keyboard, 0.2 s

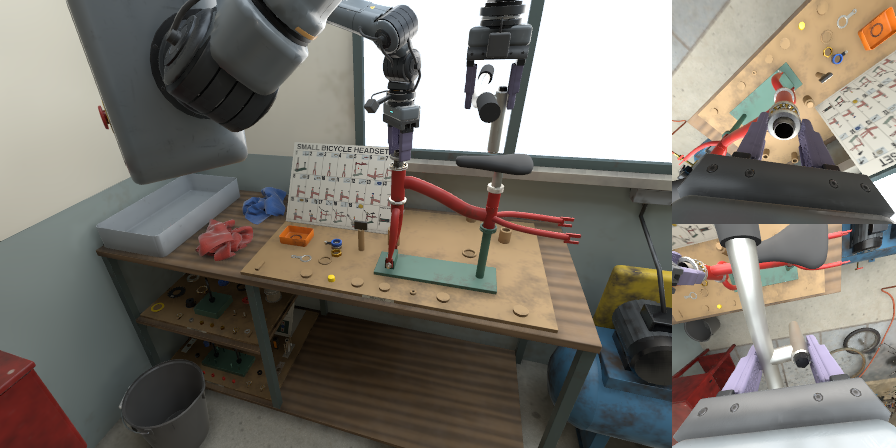R 274 159 695, 0 100 0, 95 -1 -33, 61. L 145 322 900, 0 100 0, -36 0 93, 44. Base. Camera 698, -3 50 86, 100 6 0

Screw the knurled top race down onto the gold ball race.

R> x10 L> f5 x9
